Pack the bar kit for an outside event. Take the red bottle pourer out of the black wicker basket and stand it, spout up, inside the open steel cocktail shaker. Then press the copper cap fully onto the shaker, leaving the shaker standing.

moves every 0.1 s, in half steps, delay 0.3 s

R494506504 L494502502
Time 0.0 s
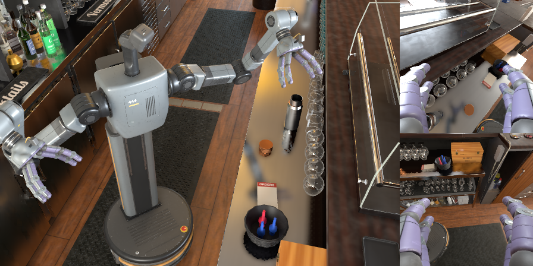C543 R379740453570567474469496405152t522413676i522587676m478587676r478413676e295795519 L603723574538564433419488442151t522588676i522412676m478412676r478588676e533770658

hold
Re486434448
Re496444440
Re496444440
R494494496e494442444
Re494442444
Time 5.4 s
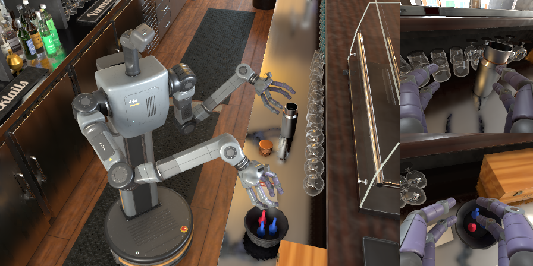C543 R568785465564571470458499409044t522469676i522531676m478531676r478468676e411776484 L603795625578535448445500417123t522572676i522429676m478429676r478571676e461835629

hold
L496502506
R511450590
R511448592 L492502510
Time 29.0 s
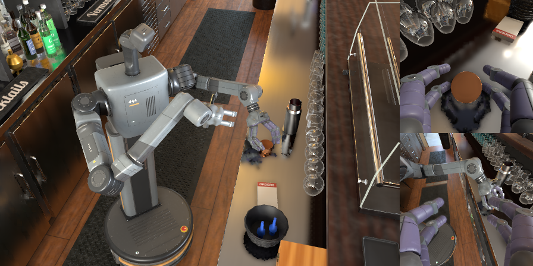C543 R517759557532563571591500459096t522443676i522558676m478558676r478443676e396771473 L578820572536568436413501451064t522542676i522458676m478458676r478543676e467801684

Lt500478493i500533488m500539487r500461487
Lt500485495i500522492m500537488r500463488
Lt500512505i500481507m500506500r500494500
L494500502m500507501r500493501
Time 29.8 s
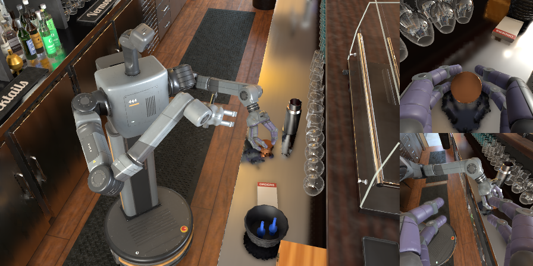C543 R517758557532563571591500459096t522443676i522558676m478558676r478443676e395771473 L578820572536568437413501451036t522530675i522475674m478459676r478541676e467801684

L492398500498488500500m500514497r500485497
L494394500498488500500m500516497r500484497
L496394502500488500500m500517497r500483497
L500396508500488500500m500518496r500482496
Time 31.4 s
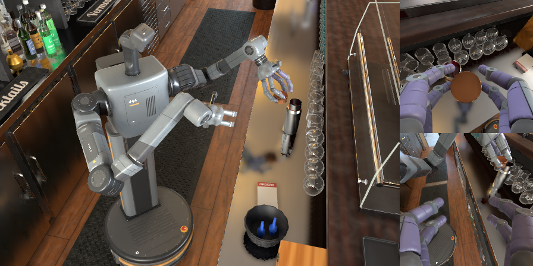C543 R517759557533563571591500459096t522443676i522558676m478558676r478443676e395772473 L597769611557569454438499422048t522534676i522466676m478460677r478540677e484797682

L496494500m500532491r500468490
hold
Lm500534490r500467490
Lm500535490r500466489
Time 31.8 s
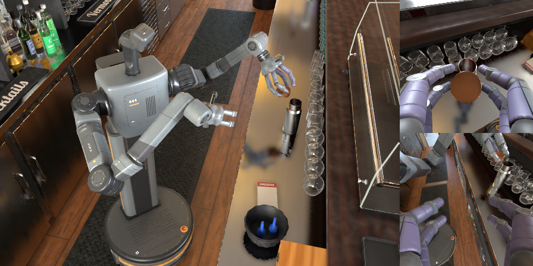C543 R517759557533563571591500459096t522443676i522558676m478558676r478443676e395772473 L600769618558569457441500420048t522534676i522466676m478460677r478540677e484797683

L494494504m500536489r500465489
L496490502m500537489r500464488
L496490502m500538488r500463488
Lr500462487
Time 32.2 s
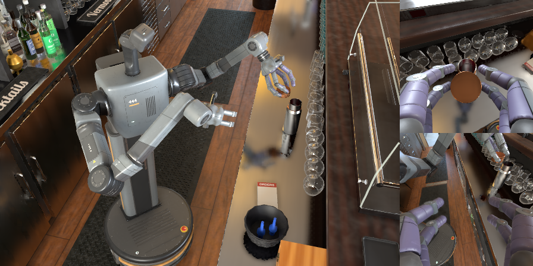C543 R517759557533563571591500459096t522443676i522558676m478558676r478443676e395772473 L600769618558569457441500419048t522534676i522466676m478460677r478540677e484797683

Lm500539487r500461487
Lm500540486r500461486
L498494498m500541486r500460486
L515496482m500542485r500459485
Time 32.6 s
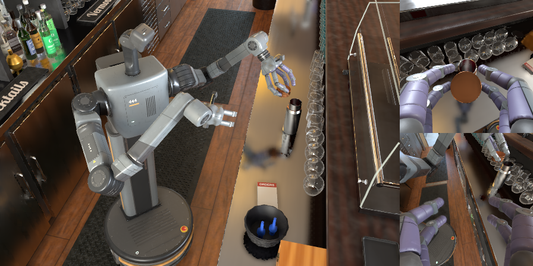C543 R517759557533563571591500459096t522443676i522558676m478558676r478443676e395772473 L600768618558569457441500419048t522534676i522466676m478460676r478540677e485796683

L533498467m500543485r500458485
L541496457496502498500m500544484r500457484
L539496455m500545484
L529496463m500546483r500456484
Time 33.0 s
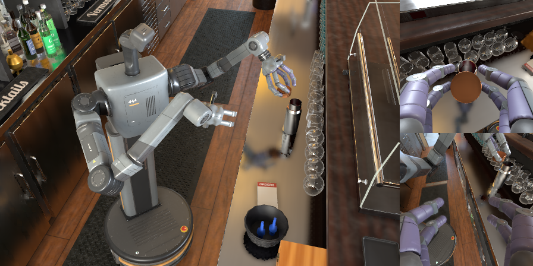C543 R517758557533563571591500459096t522443676i522558676m478558676r478443676e395772473 L602768616558569457441500419048t522534676i522466676m478460676r478540676e487796683

R475492523 L519498473
L505500484498502498500r500455483
L494504492r500454483
L490506496
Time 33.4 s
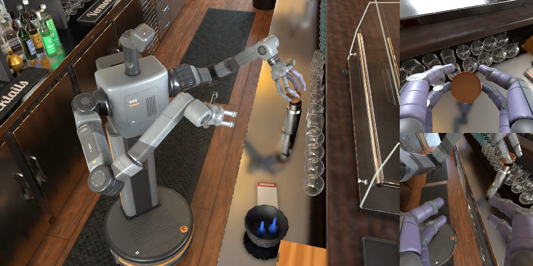C543 R518759557533563571591500458096t522443676i522558676m478558676r478443676e395772473 L612769607558569456440499420048t522534676i522466676m478460676r478539676e496791682

L490508494
L490512494
L488512492
L488512492
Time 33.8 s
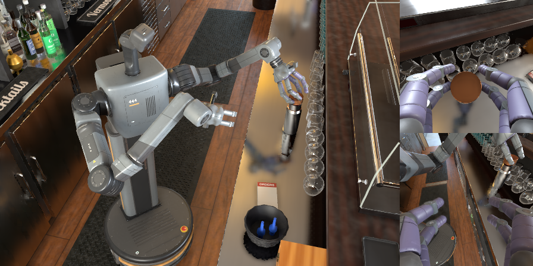C543 R517758557533563571591500458096t522443676i522558676m478558676r478443676e395772473 L614771606558568456441499420048t522534676i522466676m478460676r478539676e496791681

L488518494
L490524494
L492530492
hold
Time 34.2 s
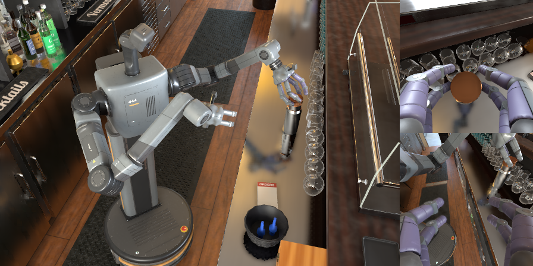C543 R517758557533563571591499459096t522443676i522558676m478558676r478443676e395771473 L614774606560567456441500420048t522534676i522466676m478460676r478540676e494793682

hold
L488492494
hold
hold
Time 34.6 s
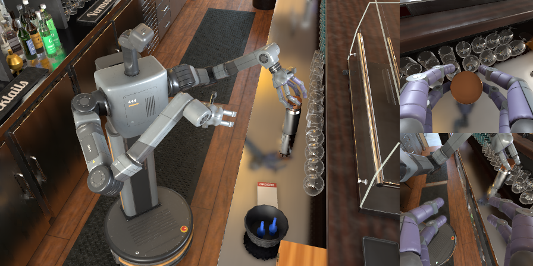C543 R518759557532563571591500459096t522443676i522558676m478558676r478443676e396772473 L615779606559568457441500420048t522534676i522466676m478460676r478540676e492794682

hold
L492496490
hold
hold
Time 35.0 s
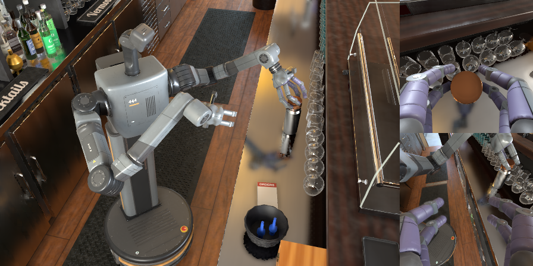C543 R517758557533563571591500458096t522443676i522558676m478558676r478443676e395772473 L614778606559568456441499419048t522534676i522466676m478460676r478540676e492794682

hold
hold
hold
hold
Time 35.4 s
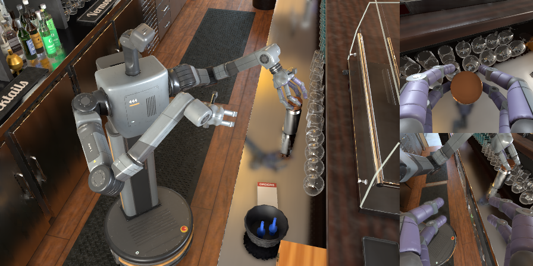C543 R517759557532563571591500459096t522443676i522558676m478558676r478443676e395772473 L614779606558568456441499420048t522534676i522466676m478460676r478540676e492794682

hold
L488502492
L486508490
L488510490
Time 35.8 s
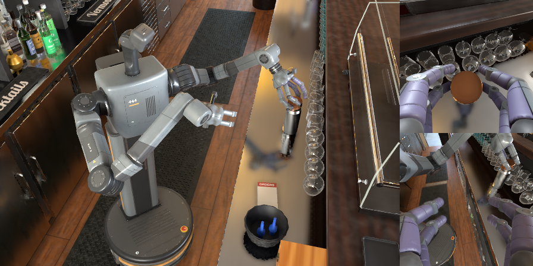C543 R517758557533563571591500458096t522443676i522558676m478558676r478443676e395772473 L614779606558568456441499420048t522534676i522466676m478460676r478540676e492794682

L488512490
L490518492
L494522492
L496526492
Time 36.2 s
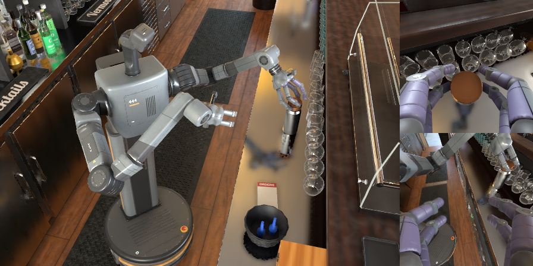C543 R517758557533563571591500459096t522443676i522558676m478558676r478443676e395771473 L614780605559568456441499419048t522534676i522466676m478460676r478540676e491795682

L498528494
L500528494
hold
hold
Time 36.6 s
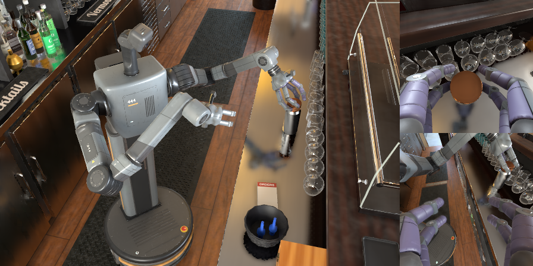C543 R516758557533563571591499459096t522443676i522558676m478558676r478443676e396771473 L613781605559567456440499420048t522534676i522466676m478460676r478539676e490795682

hold
L496514494
L496500496
L496492494
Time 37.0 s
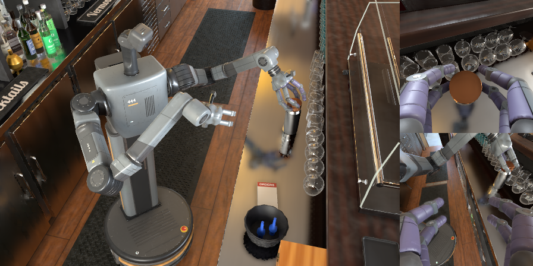C543 R516758557533563571591499459096t522443676i522558676m478558676r478443676e396772473 L614781605559567456440500420048t522534676i522466676m478459676r478538675e490795682

L494484494
L490476496
L486474496
L486480494
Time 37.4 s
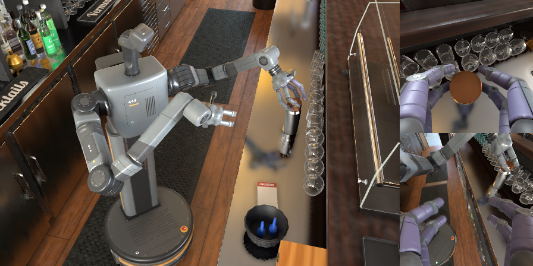C543 R517759557532563571591500459096t522443676i522558676m478558676r478443676e396772473 L614781605558568456440499420048t522534676i522466676m478459676r478538676e491794682

hold
hold
hold
L488492494
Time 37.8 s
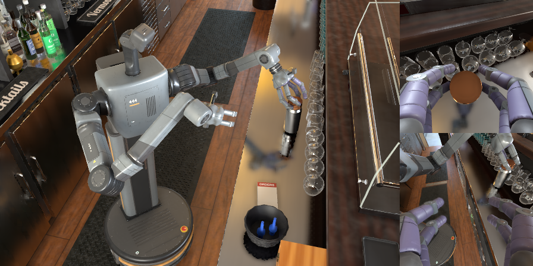C543 R517758557533563571591500458096t522443676i522558676m478558676r478443676e395771473 L614778605558568456441499420048t522534676i522466676m478459676r478538676e492794682

hold
hold
hold
hold
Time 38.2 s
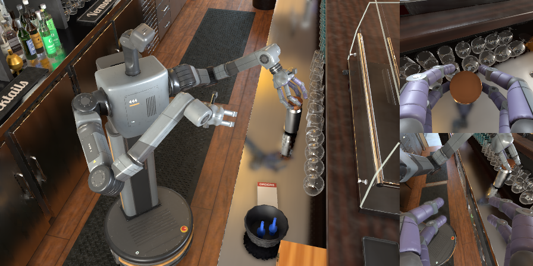C543 R518759557532563571591500459096t522443676i522558676m478558676r478443676e395771473 L614779605558568456441499419048t522534676i522466676m478459676r478538676e492794682

hold
hold
L488492494
hold
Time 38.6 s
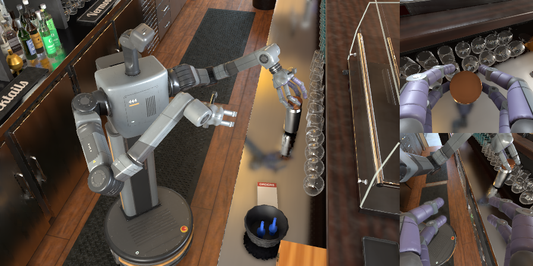C543 R517758557533563571591500458096t522443676i522558676m478558676r478443676e395772473 L614778605559568456441499419048t522534676i522466676m478459676r478538676e492794682

hold
hold
L488498492
L488504492
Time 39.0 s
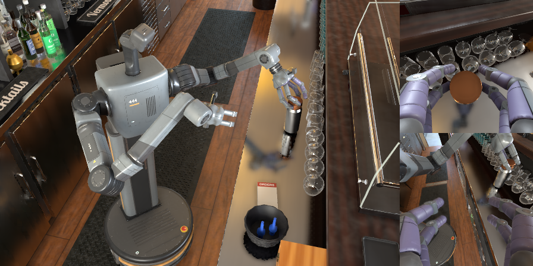C543 R517759557532563571591500458096t522443676i522558676m478558676r478443676e395772473 L614779605558568456441499420048t522534676i522466676m478459676r478538676e492794682

L488502494
L486500494
hold
hold
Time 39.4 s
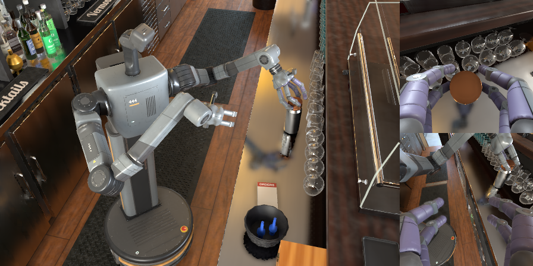C543 R517759557533563571591500458096t522443676i522558676m478558676r478443676e395772473 L614780605558568456441499419048t522534676i522466676m478459676r478538676e491794682

hold
hold
Lt500510500i500490500m500538487r500464487
L488494492t500519500i500481500m500530491r500473491
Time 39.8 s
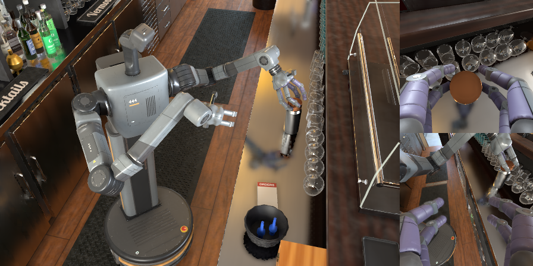C543 R517759557533563571591500458096t522443676i522558676m478558676r478443676e395772473 L614781605559568456441499419048t522534676i522466676m478459676r478538676e491795682

L488496492t500519500i500480500m500525493r500479493
Lm500522494r500482495
Lm500519495r500484496
L488492492m500515496r500486497
L488490492m500512497r500489498
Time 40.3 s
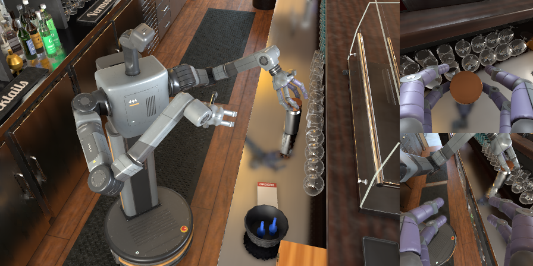C543 R517759557533563571591500458096t522443676i522558676m478558676r478443676e395772473 L614781605559568456441499419081t522551676i522450676m478460676r478540675e491795682

L490484494m500509498r500491498
L488462494m500506499r500494499
L484438497m500503499r500496499
L470424511m500501500r500499500
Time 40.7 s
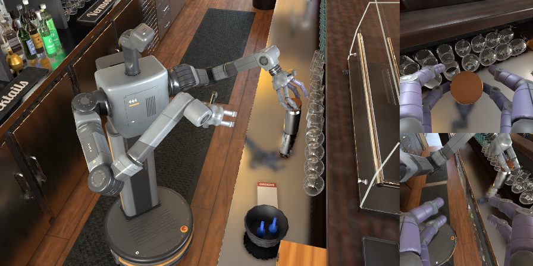C543 R517759557533563571591500458096t522443676i522558676m478558676r478443676e395772473 L614781605558568456441499420091t522555676i522445676m478460675r478541675e491795682

L455420523m500498500r500502500
L447424532500500500500m500496501r500504500
L445428534m500493501r500507500
L451438528m500489501r500510501e540464501
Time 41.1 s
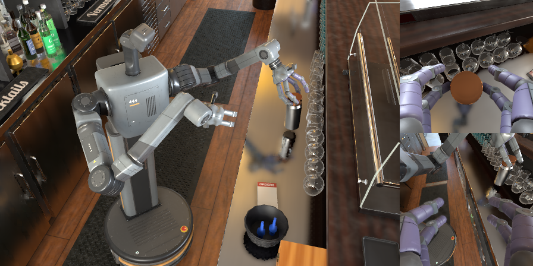C543 R517759557532563571591500458096t522443676i522558676m478558676r478443676e395772473 L613771607558568456441499420091t522555676i522445676m478459675r478542675e494792682

L463452523m500490500r500510501
L478472513m500493500
hold
L496494502
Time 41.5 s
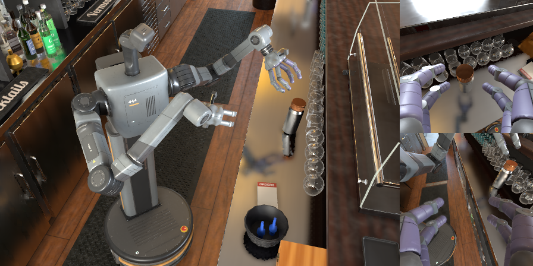C543 R517759557533563571591500459096t522443676i522558676m478558676r478443676e396772473 L601756615559568457441500419091t522555676i522445676m478450676r478551676e495790683

hold
hold
hold
L492492500
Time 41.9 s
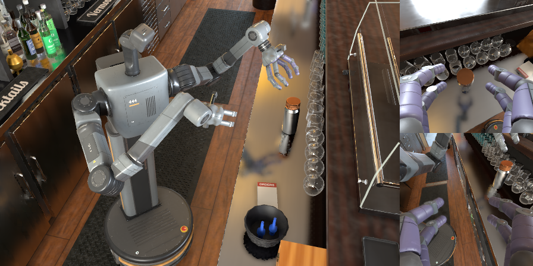C543 R517759557532563571591500459096t522443676i522558676m478558676r478443676e396772473 L600754616559569457441500419091t522555676i522445676m478445676r478555676e496790683

L492490502
hold
hold
hold
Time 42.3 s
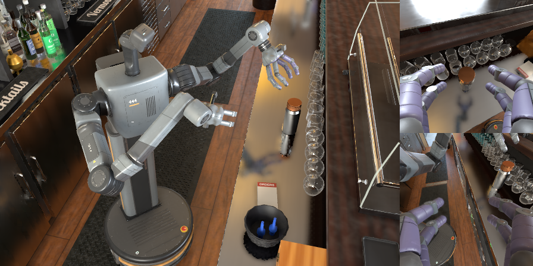C543 R517758557533563571591500459096t522443676i522558676m478558676r478443676e396772473 L600754616559569457441500419091t522555676i522445676m478445676r478555676e496790683

hold
hold
hold
hold
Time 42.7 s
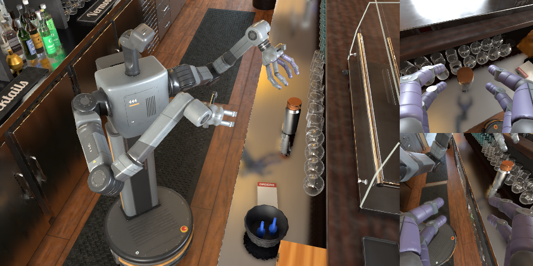C543 R517759557533563571591500459096t522443676i522558676m478558676r478443676e396772473 L600754616559569457441500419091t522555676i522445676m478445676r478555676e496790683

hold
hold
hold
hold
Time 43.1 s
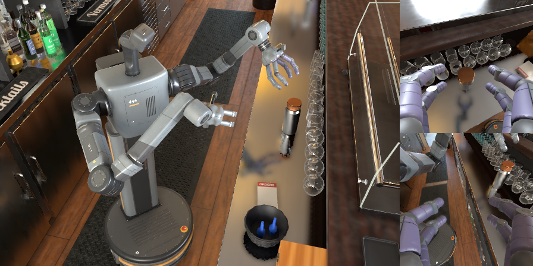C543 R517759557533563571591500459096t522443676i522558676m478558676r478443676e396772473 L600754616559569457441500419091t522555676i522445676m478445676r478555676e496790683

hold
hold
hold
hold
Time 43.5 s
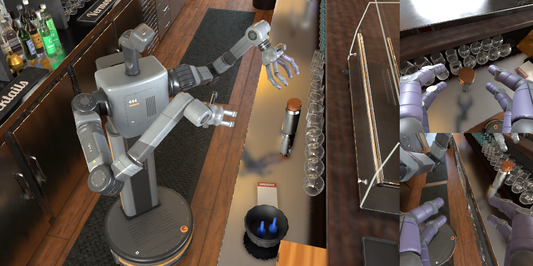C543 R517759557533563571591500459096t522443676i522558676m478558676r478443676e396772473 L600754616559569457441500419091t522555676i522445676m478445676r478555676e496790683

hold
hold
hold
hold
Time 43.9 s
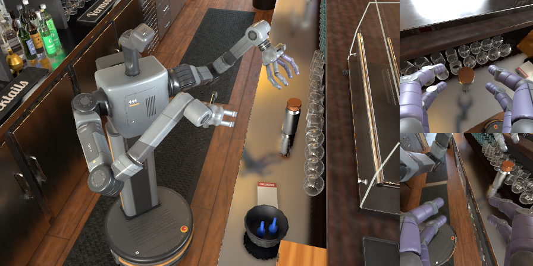C543 R517759557533563571591500459096t522443676i522558676m478558676r478443676e396772473 L600754616559569457441500419091t522555676i522445676m478445676r478555676e496790683

hold
hold
hold
hold
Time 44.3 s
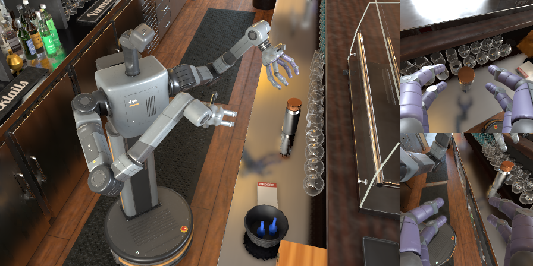C543 R517759557533563571591500459096t522443676i522558676m478558676r478443676e396772473 L600754616559569457441500419091t522555676i522445676m478445676r478555676e496790683

hold
hold
hold
hold
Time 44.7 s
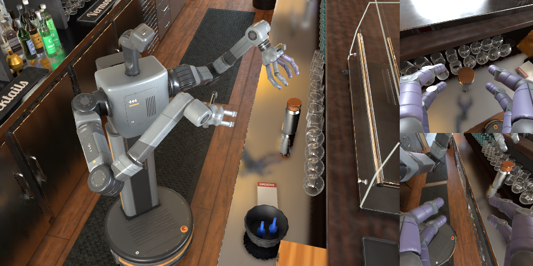C543 R517759557533563571591500459096t522443676i522558676m478558676r478443676e396772473 L600754616559569457441500419091t522555676i522445676m478445676r478555676e496790683

done
